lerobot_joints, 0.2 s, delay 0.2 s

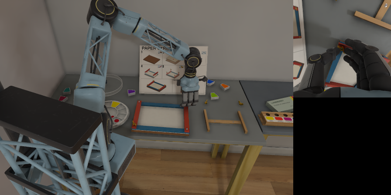R joints -27 55 -68 112 62 60 75, 628 -214 69, 1 0 -100, -83 -56 -1, 11, tips 0 -18 176, 30 16 178, 0 16 178, -30 16 178. Torso joints 447. Base. Camera -348 -398 864, 72 31 -62, 40 -92 0
{"j1.pos": -27.2, "j2.pos": 55.0, "j3.pos": -67.9, "j4.pos": 112.3, "j5.pos": 62.1, "j6.pos": 59.9, "j7.pos": 75.4, "grip.pos": 7, "thumb_x.pos": 0.0, "thumb_y.pos": -18.4, "thumb_z.pos": 176.1, "index_x.pos": 30.3, "index_y.pos": 16.5, "index_z.pos": 178.0, "middle_x.pos": 0.0, "middle_y.pos": 15.9, "middle_z.pos": 178.0, "ring_x.pos": -30.3, "ring_y.pos": 16.2, "ring_z.pos": 178.1, "t1.pos": 446.6, "forward.pos": 0.0, "left.pos": 0.0, "turn_left.pos": 0.0}

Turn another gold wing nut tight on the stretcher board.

{"j1.pos": -26.0, "j2.pos": 51.1, "j3.pos": -65.5, "j4.pos": 111.8, "j5.pos": 57.4, "j6.pos": 57.9, "j7.pos": 53.0, "grip.pos": 7, "thumb_x.pos": 0.0, "thumb_y.pos": -17.7, "thumb_z.pos": 175.4, "index_x.pos": 30.3, "index_y.pos": 16.5, "index_z.pos": 178.0, "middle_x.pos": 0.0, "middle_y.pos": 16.4, "middle_z.pos": 178.0, "ring_x.pos": -30.3, "ring_y.pos": 16.3, "ring_z.pos": 178.0, "t1.pos": 447.4, "forward.pos": 0.1, "left.pos": 0.0, "turn_left.pos": 0.0}
